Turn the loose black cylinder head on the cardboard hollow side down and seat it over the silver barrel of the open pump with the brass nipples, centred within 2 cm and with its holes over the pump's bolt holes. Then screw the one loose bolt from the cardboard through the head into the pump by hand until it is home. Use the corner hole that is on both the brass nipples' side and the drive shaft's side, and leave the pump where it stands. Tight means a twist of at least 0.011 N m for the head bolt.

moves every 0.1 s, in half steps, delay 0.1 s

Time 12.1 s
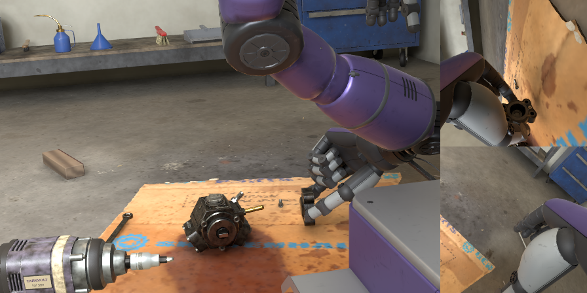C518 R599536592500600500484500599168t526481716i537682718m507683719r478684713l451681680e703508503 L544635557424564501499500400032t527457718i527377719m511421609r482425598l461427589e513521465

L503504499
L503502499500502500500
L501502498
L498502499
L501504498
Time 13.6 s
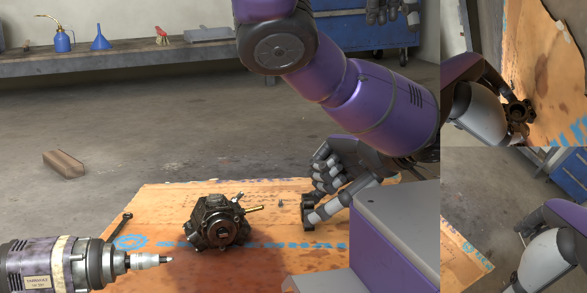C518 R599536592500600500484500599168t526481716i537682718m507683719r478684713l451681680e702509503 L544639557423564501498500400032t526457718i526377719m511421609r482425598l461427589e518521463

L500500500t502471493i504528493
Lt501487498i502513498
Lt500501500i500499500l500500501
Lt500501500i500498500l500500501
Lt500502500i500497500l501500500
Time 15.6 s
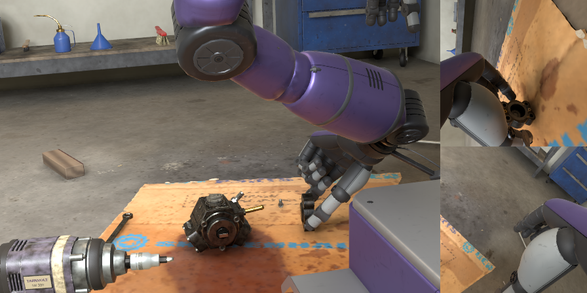C518 R599537592500600500484500599168t526481716i537682718m507683719r478684713l451681680e703509503 L544639557448585502497500400052t526472718i526365720m511424630r483430616l463431604e487521462

L487494502497498463500
L485496501497498463500
L485496499500498462500
L487494500500498462500e428494470
L487496500500500462500e434492472
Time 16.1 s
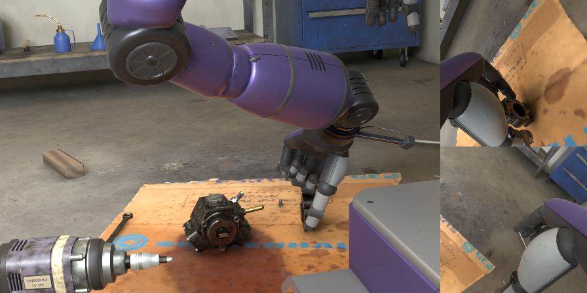C518 R599536592500600500484500599168t526481716i537682718m507683719r478684713l451681680e703509503 L543639557480598500498499400052t526472718i526365720m511424630r483430616l463431604e464520455

L487496502500500462500e439494469
L485496499500498462500e446494467
L485496499500498462500e450494467
L485498499501498460500e454494466
L485500499501498460500e461496470
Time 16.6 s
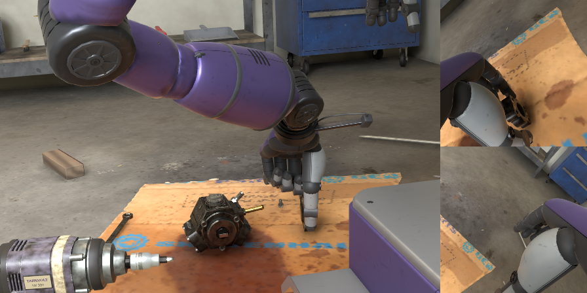C518 R599536592500600500484500599168t526481716i537682718m507683719r478684713l451681680e703509503 L542638557514599498497499400052t526472718i526365720m511424630r483430616l463431604e448517446

L485500499502498461500e468494477
L487498500502498463500e473492485
L485500499502498463500
L487502500500498462500
L487502500500498462500
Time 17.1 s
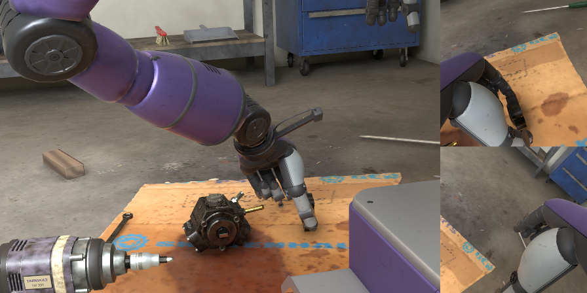C518 R599536592500600500484500599168t526481716i537682718m507683719r478684713l451681680e703509503 L541639557544590498497499400052t526472718i526365720m511424630r483430616l463431604e438513443

L487498502501498466500
L485498501500496475500
L489498503499496485500
hold
L501498498499500502500
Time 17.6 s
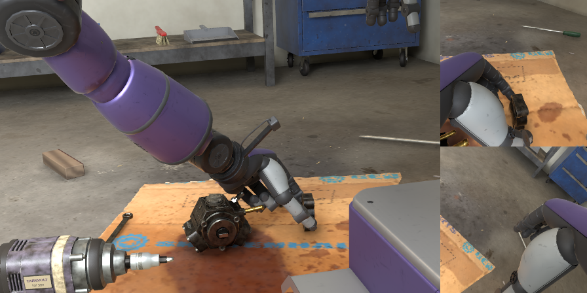C518 R599536592500600500484500599168t526481716i537682718m507683719r478684713l451681680e703509503 L540638558565576499498500400052t526472718i526365720m511424630r483430616l463431604e437506450

hold
L501496498
hold
L501502496
L501492504
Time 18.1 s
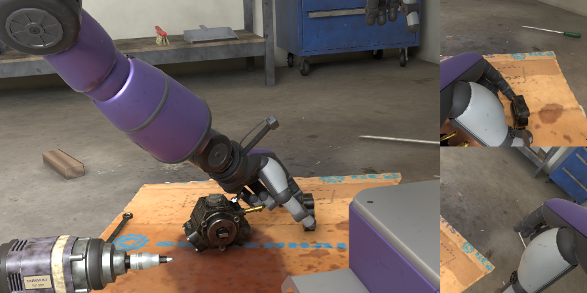C518 R599537592500600500484500599168t526481716i537682718m507683719r478684713l451681680e702509503 L540638558565576499498500400052t526472718i526365720m511424630r483430616l463431604e437506450

L500492506
hold
hold
hold
Lt500494500i500506500
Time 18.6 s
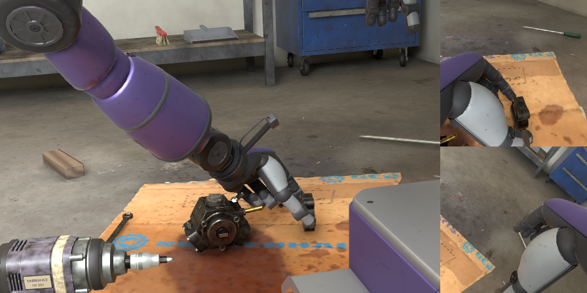C518 R599536592500600500484500599168t526481716i537682718m507683719r478684713l451681680e702509503 L540638559564576499498500400051t526472718i526365720m511424630r483430616l463431604e436505451

hold
L503496499t500494500i500506500
Lt500495500i500506500
Lt500495500i500506500
Lt500499500i500506500
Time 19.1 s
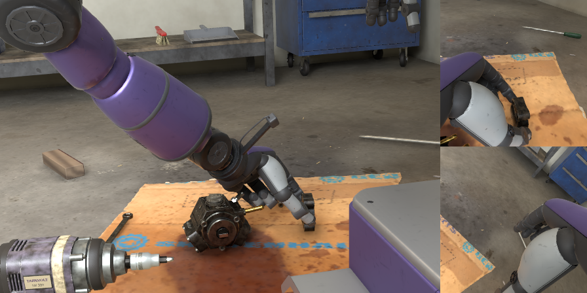C518 R599536592500600500484500599168t526481716i537682718m507683719r478684713l451681680e702509503 L540637559564576499498500400039t526464718i527375720m511424630r483430616l463431604e437505451

Lt500500499i499506499
Li499506499
Li499505500
Lt500495500i501500500
Lt501484498i502511498m500500497r500499497l500500498
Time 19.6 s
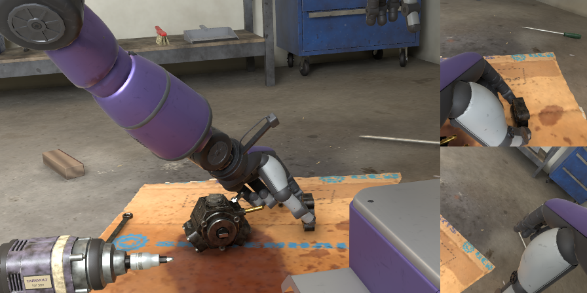C518 R599536592500600500484500599168t526481716i537682718m507683719r478684713l451681680e702509503 L540637559565576499498500400036t526465718i526380720m511424630r483430616l463431604e437505452

Lt502473495i503522494m500501494r500500495l501500496
Lt502468493i503529492r500500495l501499496
Lm500500494r500500495l501499496
Lt503468493i504530492m500500494r500500495l501499496
Lm500500494r500499495l501499496
